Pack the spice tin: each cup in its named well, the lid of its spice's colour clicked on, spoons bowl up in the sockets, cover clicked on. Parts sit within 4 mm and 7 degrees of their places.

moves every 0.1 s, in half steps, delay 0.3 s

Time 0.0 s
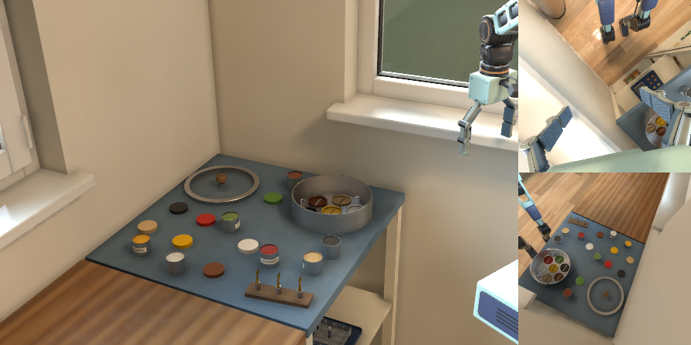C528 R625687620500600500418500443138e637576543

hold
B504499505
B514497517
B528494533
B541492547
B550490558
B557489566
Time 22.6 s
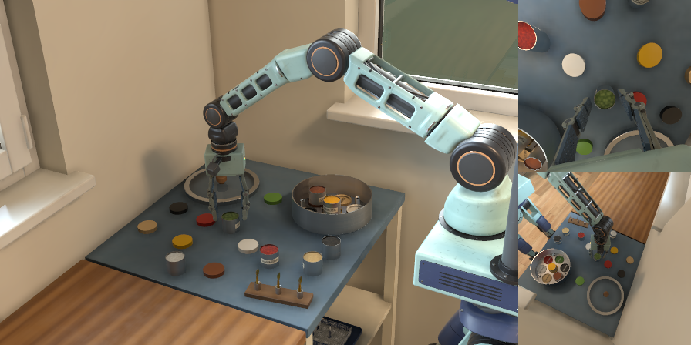C528 R469735631500600500400500504062e533619592

R500500500500500500478
hold
hold
hold
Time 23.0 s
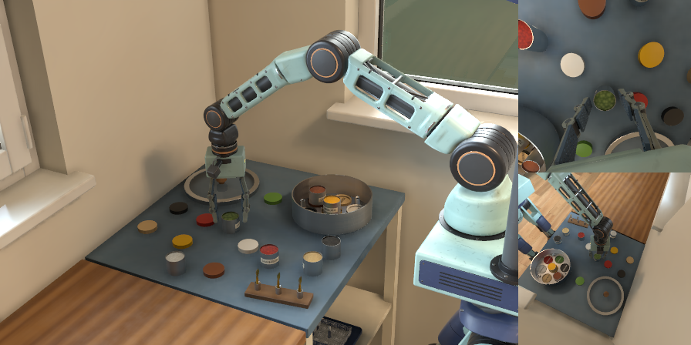C528 R469735631500600500400500504062e533619592

hold
hold
R502496500500500500494
R514474500500502500500
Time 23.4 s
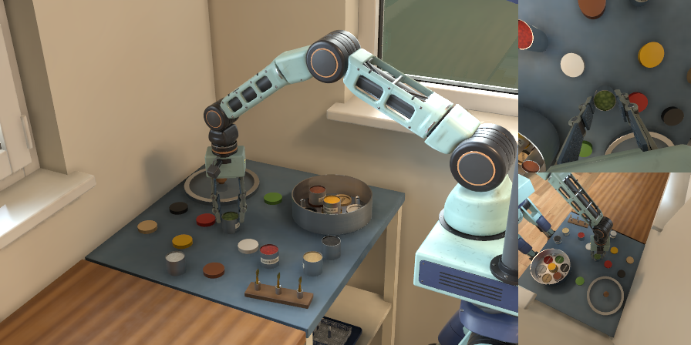C528 R469735631500600500400500504045e533619592

R530450501500506500500
R556442500500510500500
R578452498498510500500
R590460500498510500500
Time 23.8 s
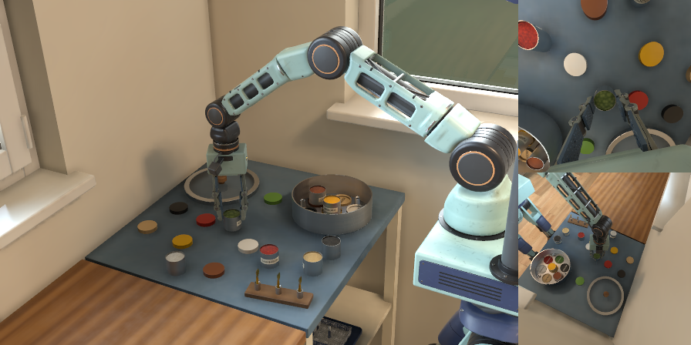C528 R472730631499600501400499506044e536614591

R594464501500510498500
R594468499500512498500
R594470499498512498500
R596470501498510498500
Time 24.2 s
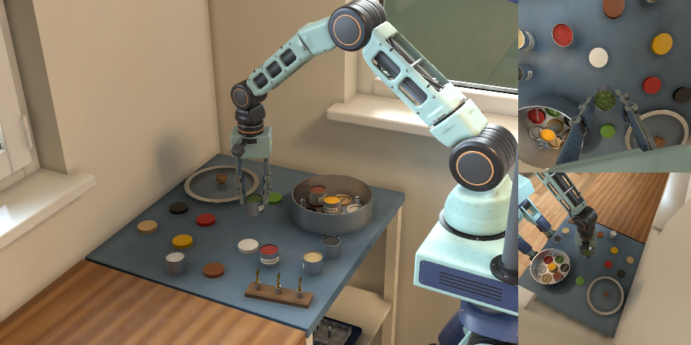C528 R491721632499600501401499514044e548599589

R594470501498510498500
R596474501500510498500
R592486500500510498500
R572522500498510498500
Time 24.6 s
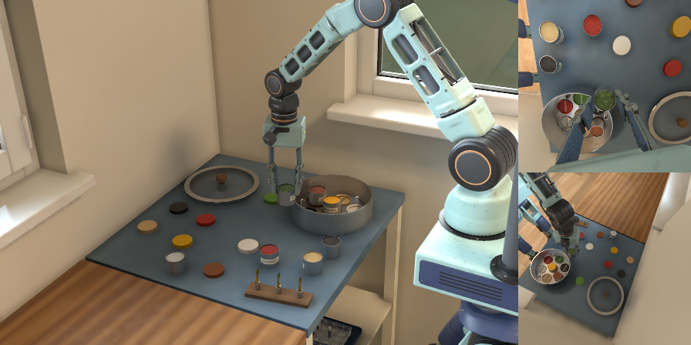C528 R511715632499600500403499522044e560588585

R550554499498510500500
R526568501500510500500
R508560500500508498500
R500544498500504498500e483522524
